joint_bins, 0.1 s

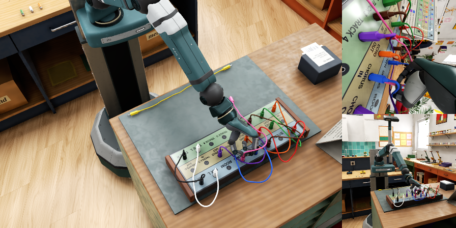R joints -19 60 75 -11 -58, 788 229 97, 62 -33 -71, 47 88 1, 0, tips 15 36 106, 19 53 108, 7 44 68. Torso joints 706. Base. Camera 1245 -135 1147, -56 16 -81, 38 92 -7

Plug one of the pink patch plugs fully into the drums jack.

128 129 128 128 128 0 128 128 128 128 128 128 128 128 128 128 128 128 128
